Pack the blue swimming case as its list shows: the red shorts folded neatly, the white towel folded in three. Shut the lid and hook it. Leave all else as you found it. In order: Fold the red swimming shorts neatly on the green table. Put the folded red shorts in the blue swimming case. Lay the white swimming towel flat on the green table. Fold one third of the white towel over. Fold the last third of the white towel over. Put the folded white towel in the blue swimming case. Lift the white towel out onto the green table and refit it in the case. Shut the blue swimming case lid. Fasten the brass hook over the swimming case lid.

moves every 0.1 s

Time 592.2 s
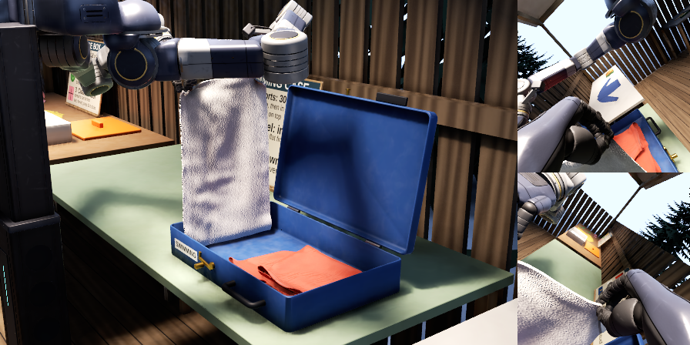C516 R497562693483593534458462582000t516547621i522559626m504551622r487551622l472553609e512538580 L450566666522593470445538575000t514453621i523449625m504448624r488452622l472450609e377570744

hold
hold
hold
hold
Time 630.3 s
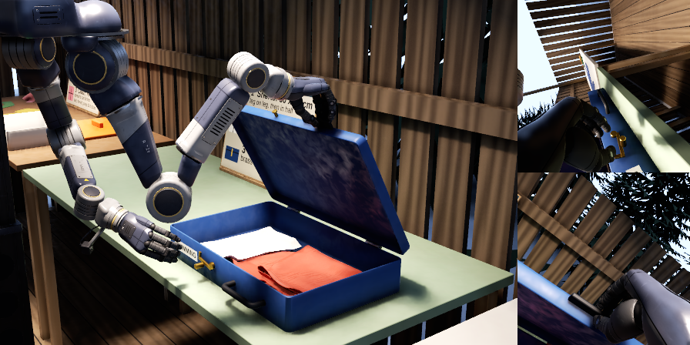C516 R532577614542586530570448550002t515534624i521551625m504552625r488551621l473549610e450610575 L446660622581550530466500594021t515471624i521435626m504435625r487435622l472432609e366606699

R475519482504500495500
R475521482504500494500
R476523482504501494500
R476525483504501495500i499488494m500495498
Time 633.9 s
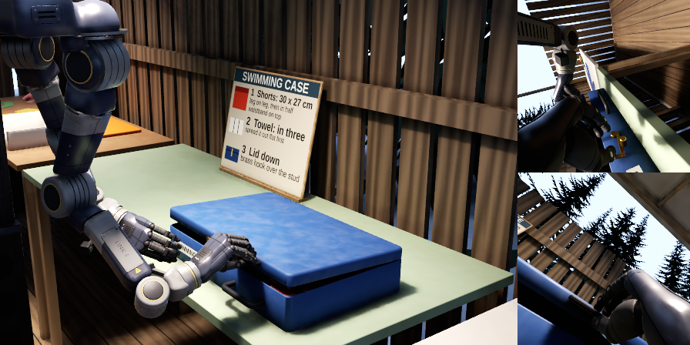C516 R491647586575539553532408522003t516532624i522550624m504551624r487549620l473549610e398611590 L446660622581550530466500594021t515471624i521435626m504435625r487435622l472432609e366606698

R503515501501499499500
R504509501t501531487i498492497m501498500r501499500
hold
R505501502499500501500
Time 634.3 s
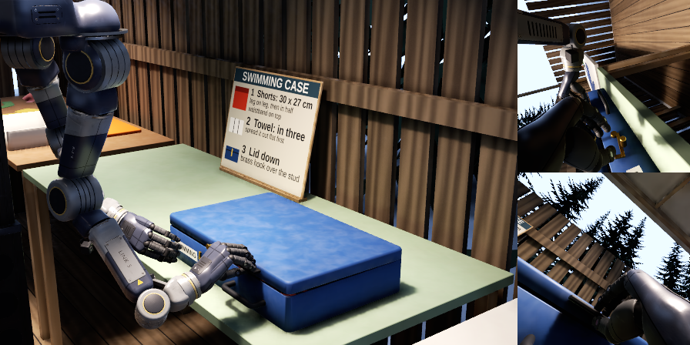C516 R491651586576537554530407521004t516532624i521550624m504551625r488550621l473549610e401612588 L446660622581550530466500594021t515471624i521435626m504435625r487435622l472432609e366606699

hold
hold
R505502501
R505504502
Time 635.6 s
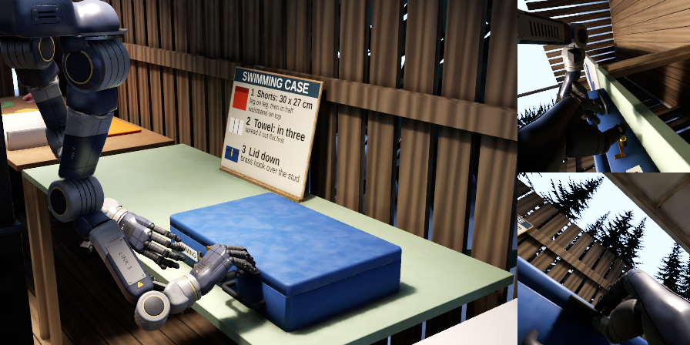C516 R491652586576537554530407521004t515532624i521550625m504552625r488550621l473549610e402612588 L446660622581550530466500594040t560444612i524387620m503392629r485408625l469421609e366606698

Lt505443455i503459475m501441472r496437475l490457482
Lt490461469r498461476l493469483
Lt489482485i500496496m501493493r500489492l498484488
Lt495498500i496511510m500509508r501501500l499492493
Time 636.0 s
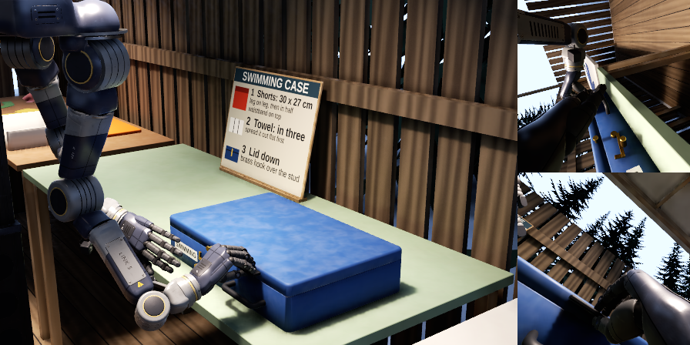C516 R491652586576537554530407521004t515532624i521550625m504552625r488550621l473549610e402612588 L445660622581550530466500594029t559397574i526359600m504349604r482359602l461383592e366606698

Lt497514510i491540525m499547522r501522514l500504503
Lt490529514i492571526m500590504r504571511l505536515
Lt478541509i496579513m502593466r506594477l514573499
Lt470544497i499553501m503559453r506573451l516571468
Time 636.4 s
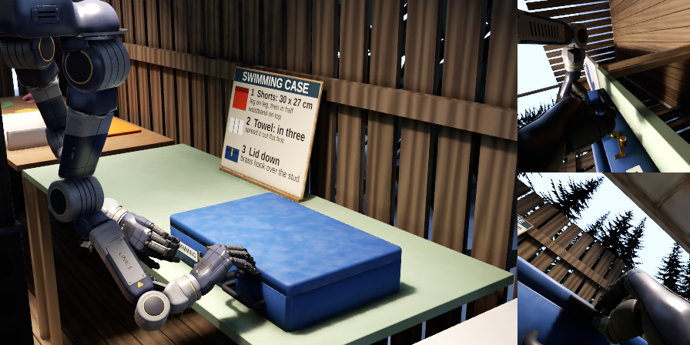C516 R491652586576537554530407521004t515532624i521550625m504552625r488550621l473549610e402612588 L446660622581550530466500594000t542430588i517436628m505449599r488447603l473436600e366606698

Rt502531486m500496498r500499500 Lt476530493i499524497r503530452l505543457
Lt485518494i500505499
Lt494506498i500501500m500501494r500500493l504500493
L503502500t498502499i501503499m500500495l502500497
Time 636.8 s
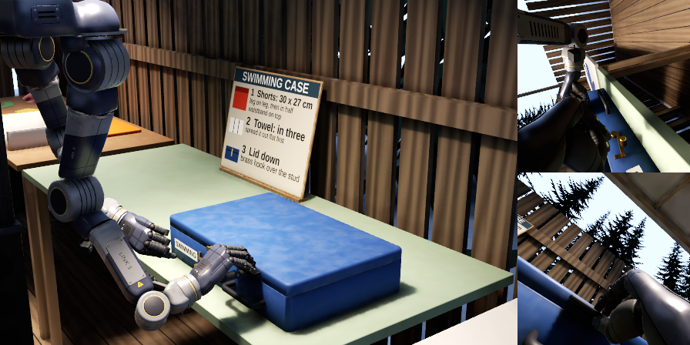C516 R491652586576537554530407521004t515532624i521550625m504552625r488550621l473549610e402612588 L446660622581550530466500594000t523454581i517448626m506457577r490460567l477462562e366606699

L513514497t498502499i500504499
L524527493
L531531494
L531527496e489515461
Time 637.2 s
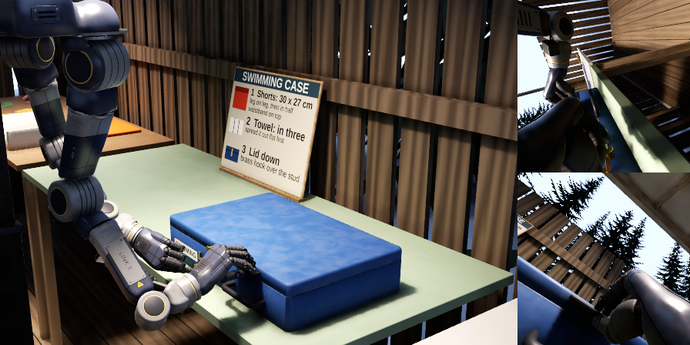C516 R491652586576537554530407521004t515532624i521550625m504552625r488550621l473549610e402612588 L456671620581550530465500594000t521456580i517452625m506456574r490460566l478462560e365611688

L518518499e489509473
L505507501
hold
hold
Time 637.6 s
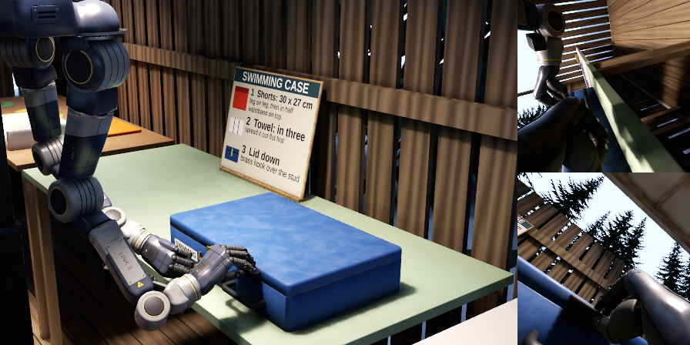C516 R491652586576537554530407521004t515532624i521550625m504552625r488550621l473549610e402612588 L459674620581550530466500594000t521456580i517452625m506456574r490460566l478462560e362613681

hold
L501500500
L502501501
L503501502
L504501503
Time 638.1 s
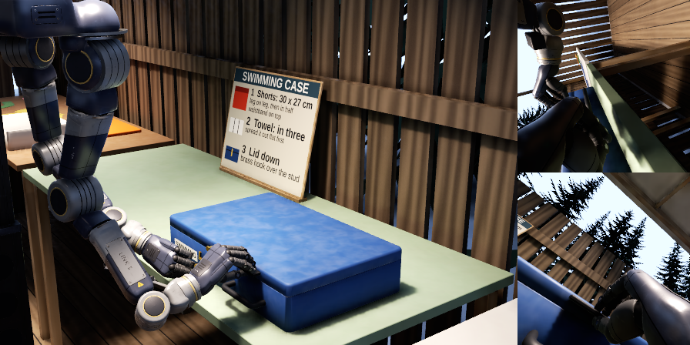C516 R491652586576537554530407521004t515532624i521550625m504552625r488550621l473549610e402612588 L460674620581550530466500594000t521456580i517452625m506456574r490460566l478462560e362613681

L504501503
Rt502532486i499492497m500496499 L505501503
L506501503
L507500504
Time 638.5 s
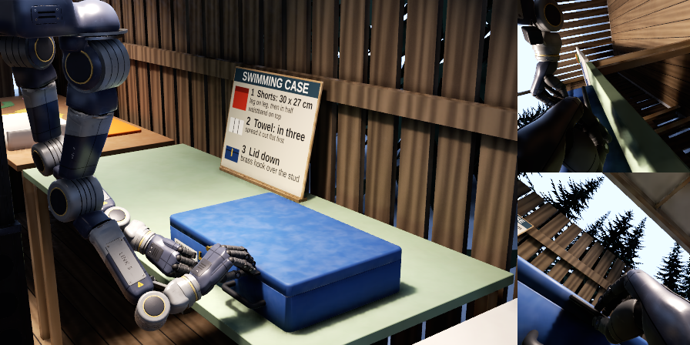C516 R491652586576537554530407521004t515532624i521551625m504552625r488550621l473549610e402612588 L461674621581550530466500594000t521456580i517452625m506456574r490460566l478462560e363613680

L508499504
L506498504
L503497504
L501495505
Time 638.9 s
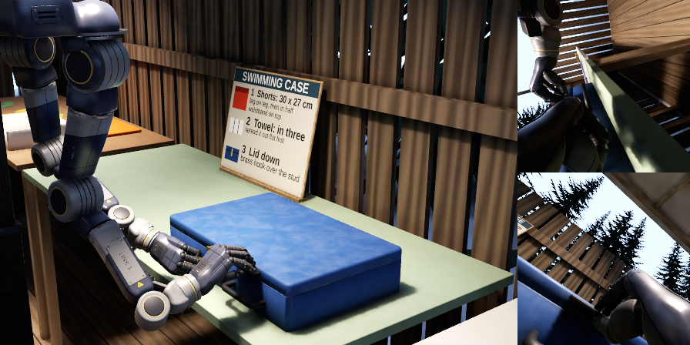C516 R491652586576537554530407521004t515532624i521551625m504552625r488550621l473549610e402612588 L464673623581550530466500594000t521456580i517452625m506456574r490460566l478462560e363613680

L499493504
L499493505
L499493504
L499492504i500502499e498498506
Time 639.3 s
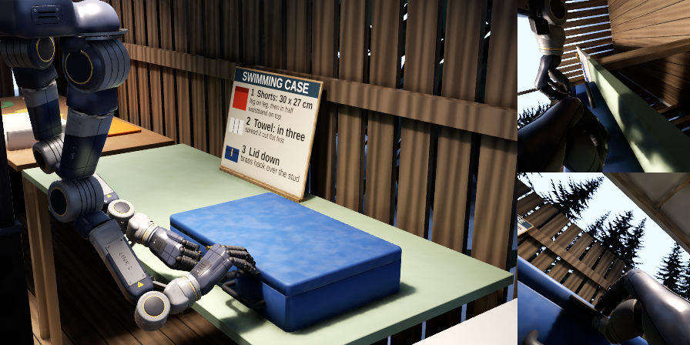C516 R491652586576537554530407521004t515532624i521551625m504552625r488550621l473549610e402612588 L463670624581550530466500594000t521456580i517449626m506456574r490460566l478462560e363612684

L499492503
L500492503i501503499
L500492502i501509497
L500492502i501507498
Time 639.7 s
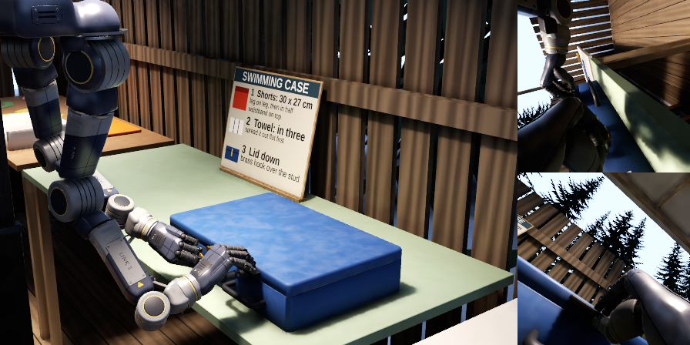C516 R491652586576537554530407521004t515532624i521551625m504552625r488550621l473549610e402612588 L463667625581550530466500594000t521456580i517448626m506456574r490460566l478462560e362612686

L501492501
L502492501i501507498
L501493502
L501494502i501508497
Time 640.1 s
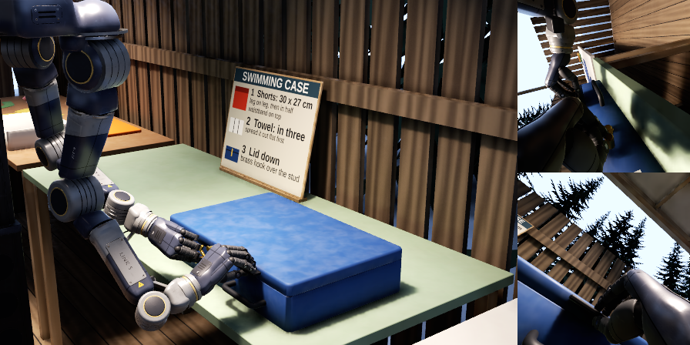C516 R491652586576537554530407521004t515532624i521551625m504552625r488550621l473549610e402612588 L463664624581550530466500594000t521456580i517449626m506456574r490460566l478462560e363611687

L501496501i501508497
L501498501i501508497
Li501506498
hold
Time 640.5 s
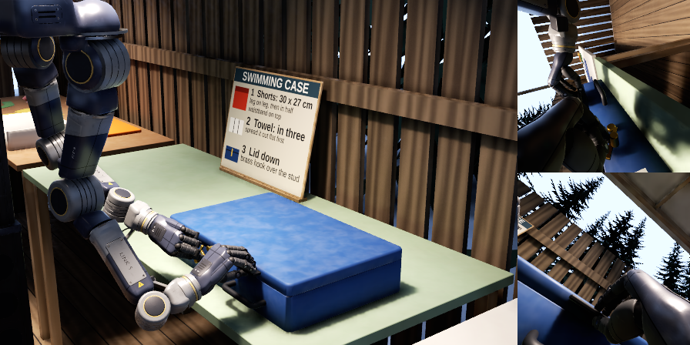C516 R491652586576537554530407521004t515532624i521551625m504552625r488550621l473549610e402612588 L463662624581550530466500594000t521456580i517453624m506456574r490460566l478462560e363611688

Li501506498
hold
L498499499i501505498
L492496496
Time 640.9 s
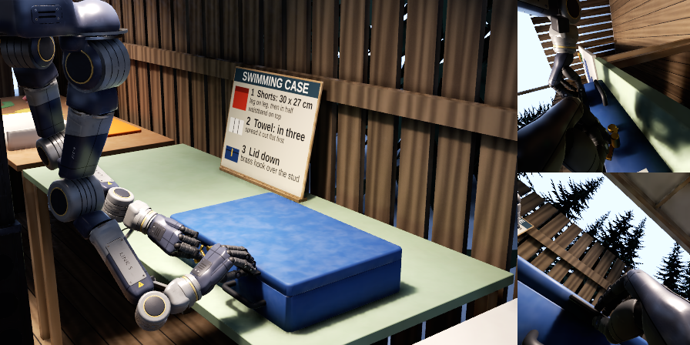C516 R491652586576537554530407521004t515532624i521551625m504552625r488550621l473549610e402612588 L462662624581550530466500594000t521456580i518455623m506456574r490460566l478462560e363611688

L488496495499500500500
L490498495498499500500i500501500
L492500497497499499500i499497501
L492500498495498498500i499496501
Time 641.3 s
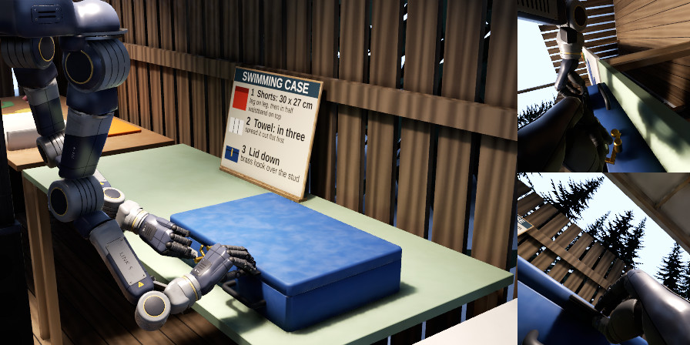C516 R491652586576537554530407521004t515532624i521551625m504552625r488550621l473549610e402612588 L458661622582550529464504593000t521456580i518455623m506456574r490460566l478462560e363610690

L493501499493497496500i499496501
Ri499493497m501495498r499499500 L494501499491496495500
L494501500489495495500i500501500
L495501501487494494500e500500500
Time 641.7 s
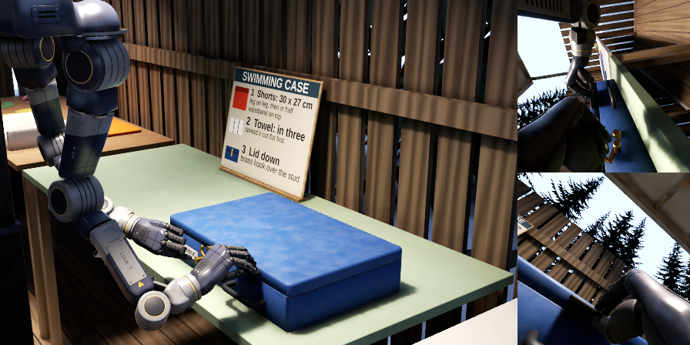C516 R491652586576537554530407521004t515532624i521551625m504552625r487550621l473549610e402612588 L455661622584548528459520589000t521456580i517453624m506456574r490460566l478462560e363610691

L496501502485493493500i500501500
L497501503484493493500i500499500
L498501503485494493500
L499501503487494494500
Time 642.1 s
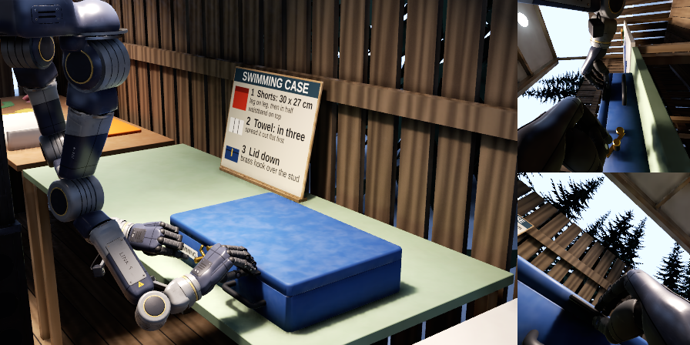C516 R491652586576537554530407521004t515532624i521551625m504552625r487550621l473549610e402612588 L454661623586544525455544578000t521456580i518454624m506456574r490460566l478462560e364610690

L499501502490496496500
Li500498501
hold
hold
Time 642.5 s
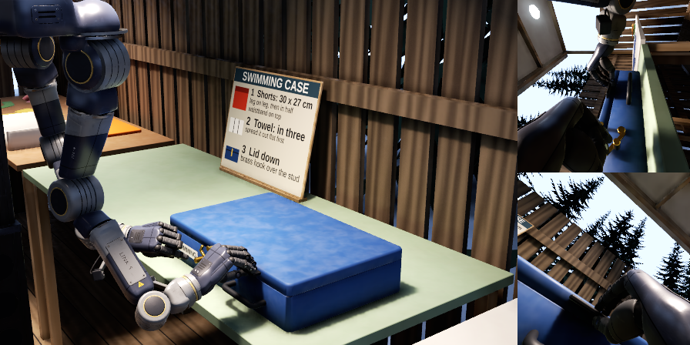C516 R491652586576537554530407521004t515532624i521551625m504552625r487550621l473549610e402612588 L453662623587543525454550573000t521456580i518453624m506456574r490460566l478462560e364611689

hold
hold
L502500501
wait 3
Lt500500502i499497501
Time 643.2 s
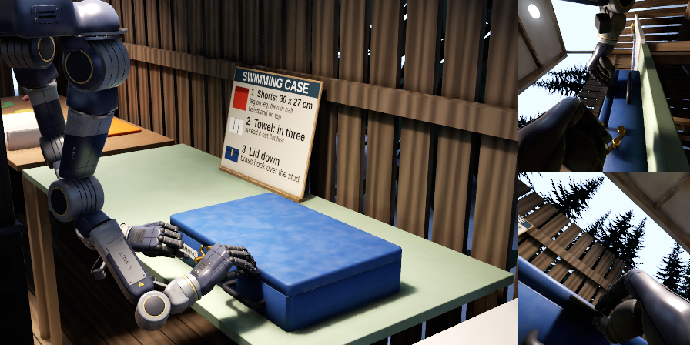C516 R491652586576537554530407521004t515532624i521551625m504552625r487550621l473549610e402612588 L454661623587544525454550573000t521456580i518452625m506456574r490460566l478462560e364611689

Lt499502518i497483504
Lt497519538i497462504
Lt495542541i498455501
Lt495552525i500458495
